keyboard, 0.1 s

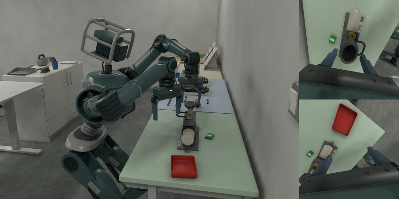R 70 386 1029, 1 100 0, -82 1 -57, 110. L 200 398 1245, 0 100 0, -98 0 19, 70. Base. Camera 598, 0 30 95, 100 0 0

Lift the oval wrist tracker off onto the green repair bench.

L> f7
